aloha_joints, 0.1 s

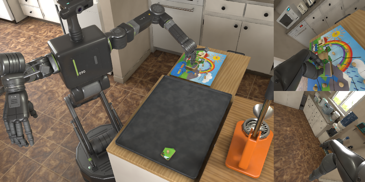R joints 124 46 -79 74 -106 104 -136, 529 -349 461, 0 0 -100, 92 -39 0, 96, tips 15 -12 123, 21 106 124, 4 106 125, -13 107 122, -28 104 102. L joints 81 109 -101 104 60 -92 133, 154 672 40, 1 0 -100, 68 -74 0, 5, tips 15 -35 124, 23 -53 125, 6 -56 125, -10 -42 58, -22 -42 52. Torso joints 296. Base. Camera 1195 -278 1102, -66 32 -68, 51 86 -8
[1.413, 1.898, -1.762, 1.813, 1.040, -1.612, 2.321, 0.05, 0.015, -0.035, 0.124, 0.023, -0.053, 0.125, 0.006, -0.056, 0.125, -0.010, -0.042, 0.058, -0.022, -0.042, 0.052, 2.167, 0.802, -1.387, 1.292, -1.859, 1.811, -2.375, 1.00, 0.015, -0.012, 0.123, 0.021, 0.106, 0.124, 0.004, 0.106, 0.125, -0.013, 0.107, 0.122, -0.028, 0.104, 0.102, 0.296, 0.000, 0.000, 0.000]

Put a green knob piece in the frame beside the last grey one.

[1.398, 1.877, -1.808, 1.763, 1.062, -1.569, 2.361, 0.00, 0.016, -0.042, 0.122, 0.023, -0.050, 0.124, 0.006, -0.053, 0.124, -0.011, -0.042, 0.058, -0.021, -0.041, 0.053, 2.167, 0.802, -1.387, 1.292, -1.859, 1.811, -2.375, 1.00, 0.015, -0.012, 0.123, 0.021, 0.106, 0.124, 0.004, 0.106, 0.125, -0.013, 0.107, 0.122, -0.028, 0.104, 0.102, 0.296, 0.000, 0.000, 0.000]
